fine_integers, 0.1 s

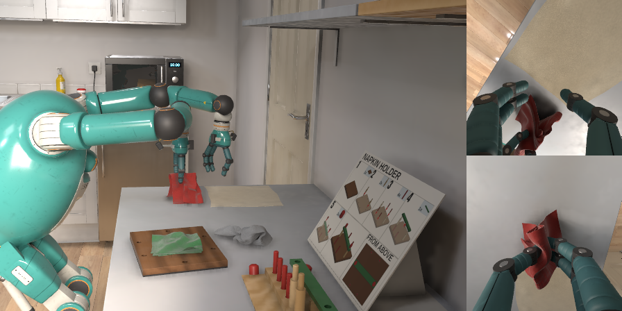R 461 -32 78, 1 0 -100, -1 100 0, 0, tips 0 -8 146, 12 6 147, -12 7 147. L 599 19 93, -8 0 -100, 59 -81 -4, 50, tips 0 34 145, 12 -33 147, -12 -33 147. Base. Camera 305 -1797 559, 19 96 -22, 98 -18 3
46145,-3240,7823,-173,31343,-8,0,0,-822,14568,1151,630,14655,-1151,681,14676,59858,1913,9276,-29634,-9700,1134,5002,0,3414,14542,1151,-3278,14687,-1152,-3318,14673,0,0,0

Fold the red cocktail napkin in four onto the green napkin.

46145,-3240,8823,-174,31349,-21,0,0,924,13650,1152,-622,14068,-1151,-746,14034,60793,3256,9774,-28944,-11773,579,4994,0,3387,14539,1151,-3289,14680,-1151,-3348,14703,1,4,0
